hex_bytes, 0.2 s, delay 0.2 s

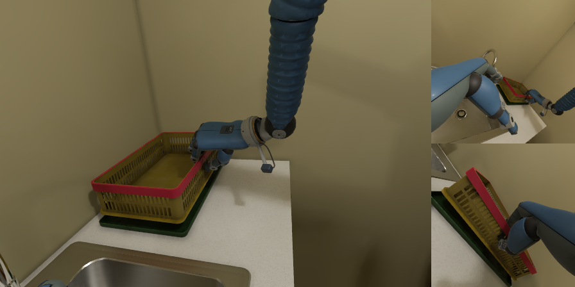R -72 358 744, -33 78 53, -90 -43 7, 0, tips 27 59 197, 37 84 198, 8 84 199, -22 89 193. L -79 201 94, 32 31 89, 91 17 -38, 154, tips 26 17 196, 37 -167 198, 7 -168 200, -22 -169 194. Camera 468, -3 36 93, 100 9 0

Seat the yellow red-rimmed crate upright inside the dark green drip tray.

8327C585A8188037F3FFF800800800800800800800800800800800800800800800800800800000800800800800800800800800800800800800
